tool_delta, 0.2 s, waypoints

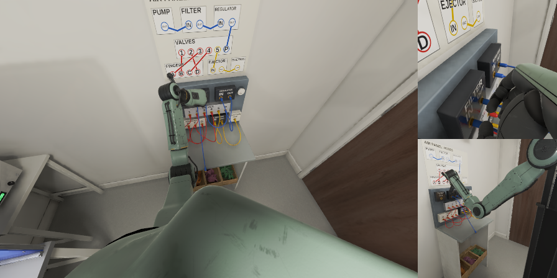R -72 517 681, -13 81 57, 97 0 23, 7, tips 22 38 129, 24 75 130, 8 52 88, -13 48 78. Base. Head -65 52. Camera 1625, 0 79 62, 100 0 0

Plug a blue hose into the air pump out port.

R484498495502500488504t500498500i500502500m500499501r500500500 B500500500 E501500
